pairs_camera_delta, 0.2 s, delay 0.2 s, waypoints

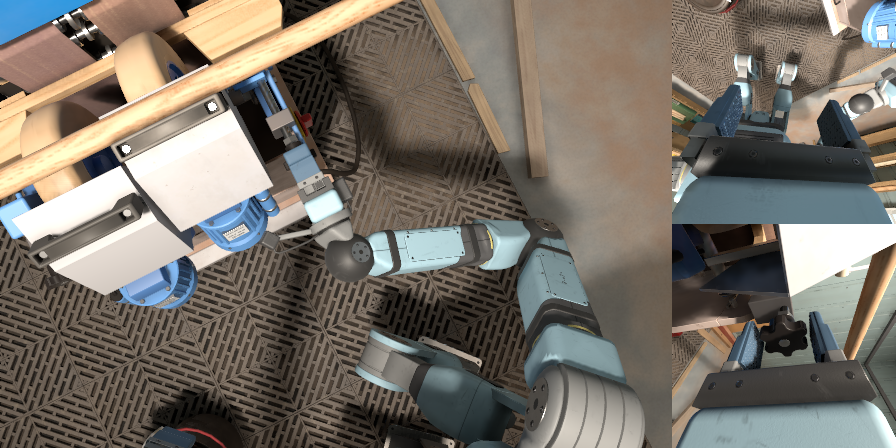R -58 -101 858, -46 -89 5, 0 -6 -100, 58. L -196 292 612, 0 6 100, 31 -95 5, 94. Camera 889, 0 -6 -100

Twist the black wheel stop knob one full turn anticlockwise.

R: position x=+0 y=+0 z=+0 rotation rx=+0.4 ry=+0.2 rz=+0.0 grip=-19 | L: position x=+0 y=+0 z=+0
